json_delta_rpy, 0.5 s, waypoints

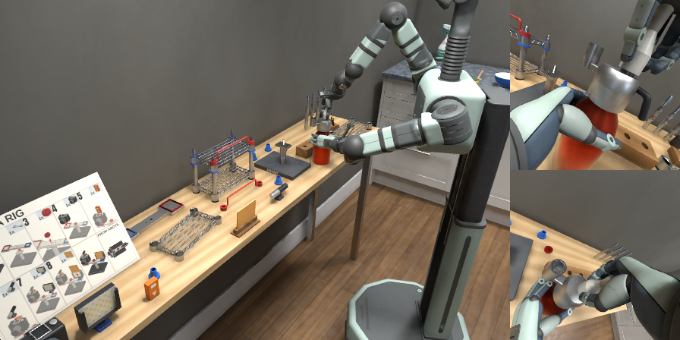R 442 -262 226, 2 0 -100, 41 -91 1, 19, tips 14 22 104, 18 54 106, 3 53 105, -10 48 103. L 450 -266 120, 14 -95 -26, -99 -14 0, 70, tips 14 4 105, 18 -81 107, 3 -78 107, -10 -81 103. Base. Camera 427 1490 914, 16 -86 -49, -98 -18 1

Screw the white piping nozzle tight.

{"right": {"position": {"x": -1.3, "y": -0.1, "z": 0.0}, "rotation": {"roll": 0.3, "pitch": -0.2, "yaw": -60.3}, "grip": 0.05, "thumb": {"thumb_x": 1.1, "thumb_y": 20.0, "thumb_z": -6.0}, "index": {"index_x": -0.8, "index_y": -13.7, "index_z": -4.4}, "middle": {"middle_x": 1.0, "middle_y": -6.0, "middle_z": -2.3}, "ring": {"ring_x": 0.0, "ring_y": -0.1, "ring_z": 0.0}}, "left": {"position": {"x": 0.8, "y": 0.2, "z": -1.1}, "rotation": {"roll": 0.1, "pitch": -0.1, "yaw": 0.1}, "grip": 0.69, "thumb": {"thumb_x": -1.9, "thumb_y": -37.0, "thumb_z": -0.4}, "index": {"index_x": -0.6, "index_y": 14.5, "index_z": 1.8}, "middle": {"middle_x": 1.0, "middle_y": 14.0, "middle_z": -1.0}, "ring": {"ring_x": 0.6, "ring_y": 8.9, "ring_z": 0.6}}, "base": {"forward": 0.0, "left": -0.1, "turn_left": 0.0}}
